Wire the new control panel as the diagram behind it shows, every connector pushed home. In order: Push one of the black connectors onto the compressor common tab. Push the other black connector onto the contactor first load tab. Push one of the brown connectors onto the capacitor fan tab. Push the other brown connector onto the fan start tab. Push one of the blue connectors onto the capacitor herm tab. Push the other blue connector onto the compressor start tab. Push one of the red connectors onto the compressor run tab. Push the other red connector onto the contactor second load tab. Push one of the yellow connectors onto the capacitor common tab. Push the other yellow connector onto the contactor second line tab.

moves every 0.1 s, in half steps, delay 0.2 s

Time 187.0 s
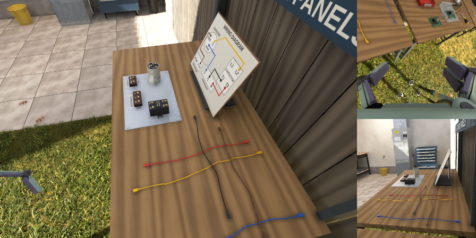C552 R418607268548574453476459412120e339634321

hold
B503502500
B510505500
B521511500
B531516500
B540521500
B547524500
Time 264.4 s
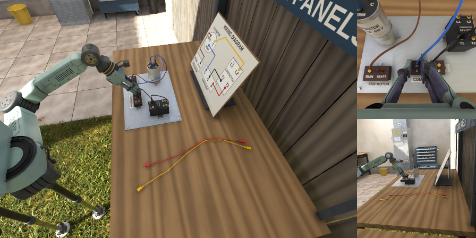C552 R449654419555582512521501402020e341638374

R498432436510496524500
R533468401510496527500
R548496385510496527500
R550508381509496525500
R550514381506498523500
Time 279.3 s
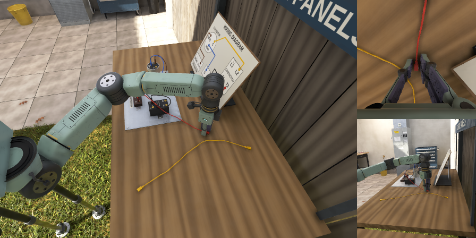C552 R533666363500600500540500592011e444619376

hold
hold
hold
hold
R499476501
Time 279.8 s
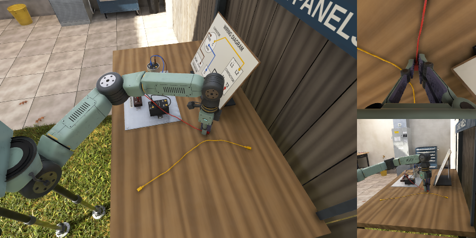C552 R533666363500600500540500592009e444619376

R496452501501502499500
R485434507510520490500
R472424514515542481500
R459430519520556477500
R454448522524560479500
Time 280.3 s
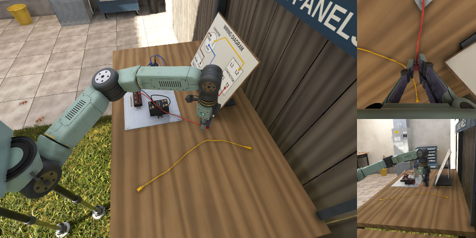C552 R529652365508599506553491584009e438611378

R452464523528560480500
R451472525531562483500
R451478525531562486500
R451482525534562488500
R452486526535562490500e414524519
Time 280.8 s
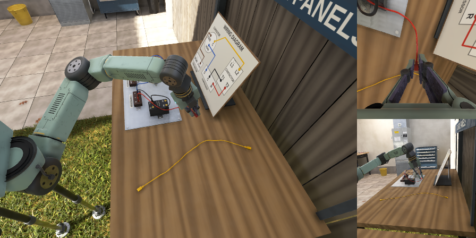C552 R516642371534592520585461535009e413609386

R454484525538562493500e412526515
R454484522538560495500e415526509
R454484522538558495500
R452484523540558497500
R451484525540556500500
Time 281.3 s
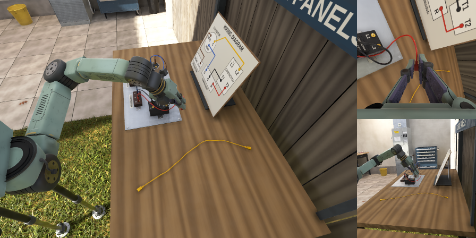C552 R505638376552582525585453475010e394614390

R449484523541556501500
R448484525541556501500
R442488527541556501500
R439496528540554502500
R442516527537550502500
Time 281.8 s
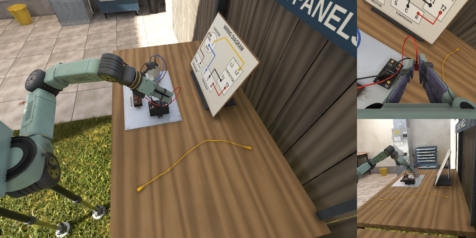C552 R489633384567570522552477418010e366627387

R447536526533544501500
R466544517521530501500
R482544507513516501500
R496536501
R499524501
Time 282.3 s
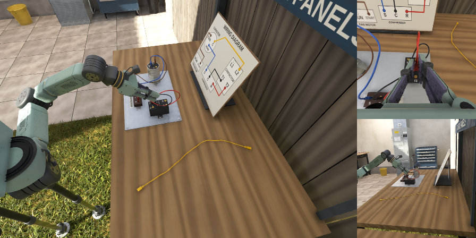C552 R477642389573566516521500402010e352643381

hold
hold
R500500500
hold
hold
R497506500
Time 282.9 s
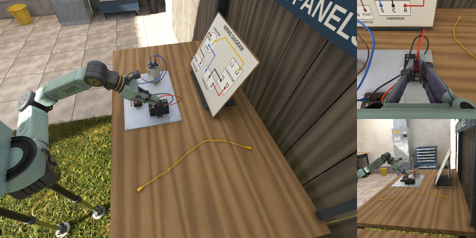C552 R477645389573566516521500402010e352645380

R491516497
R491520497
R496516499
R500510500
R500508500
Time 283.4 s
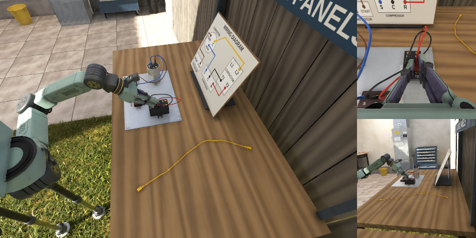C552 R475648389573566516521500402010e350648379

R499506501500500506500
R496502501499500513500
R492500500497500517500
R487498499496500518500
R484498499496500521500
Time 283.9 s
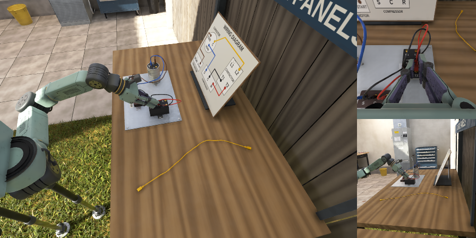C552 R476649389570570515521500402010e351646380

R484498499496500521500
R489500500496498521500
R492502500497498520500
R494500500497500514500
hold
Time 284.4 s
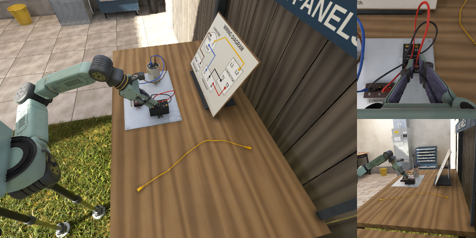C552 R474649388556582512521500402010e356634383

hold
hold
R499504501
R500508500
R501514501
R501520501500500503500
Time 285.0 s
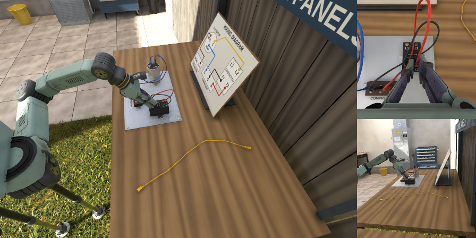C552 R474649388554583511520500402009e357633384

R501524501
R501528501
hold
R501522501
hold
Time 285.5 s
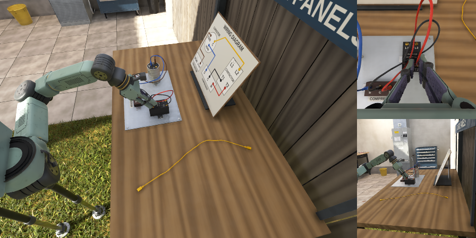C552 R474650388555583512521500402010e357634384

hold
R501508501500500503500
R501498501500500500500
R500496503
hold
hold
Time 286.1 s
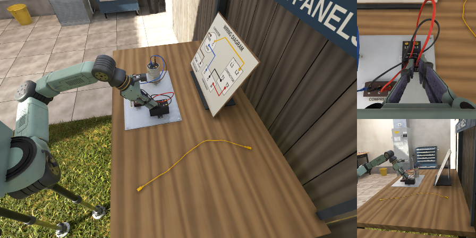C552 R474650388555583512521500402009e357634383

R500500500500500500500
hold
hold
hold
R500500500500500500510
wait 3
